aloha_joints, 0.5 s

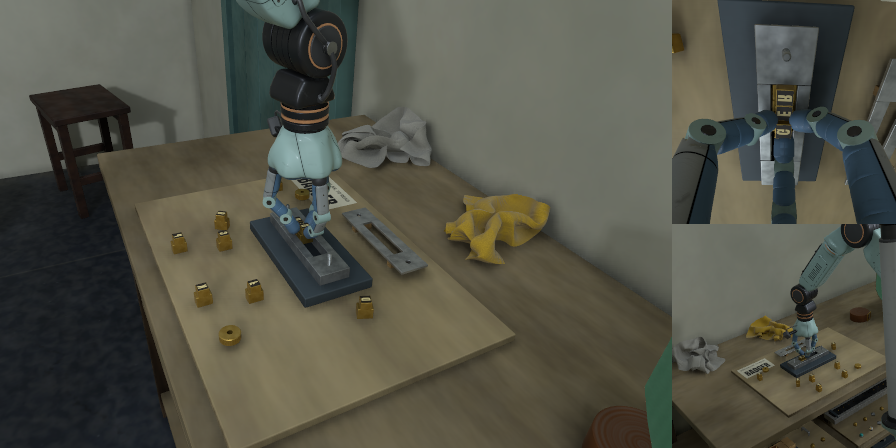R joints -19 35 101 -6 35 41, 463 167 61, 2 0 -100, 95 -30 2, 12, tips 0 -15 146, 12 7 146, -11 7 145. Torso joints 260. Base. Camera 298 -417 449, 29 79 -53, 95 -31 5
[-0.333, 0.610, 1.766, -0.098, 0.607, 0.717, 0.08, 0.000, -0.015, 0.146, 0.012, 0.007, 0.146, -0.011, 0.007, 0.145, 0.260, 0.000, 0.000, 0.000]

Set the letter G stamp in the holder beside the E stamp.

[-0.334, 0.611, 1.766, -0.097, 0.606, 0.718, 0.15, 0.000, -0.021, 0.146, 0.018, 0.011, 0.146, -0.017, 0.010, 0.145, 0.260, 0.000, 0.000, 0.000]
